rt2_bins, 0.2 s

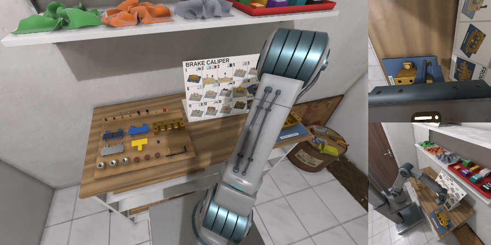R 427 -361 80, 0 1 -100, 100 2 0, 11. Base. Head -15 49. Camera -1 129 611, 64 -17 -75, -26 -96 0

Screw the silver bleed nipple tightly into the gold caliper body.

0 127 93 128 128 128 128 255 128 128 128 128 128
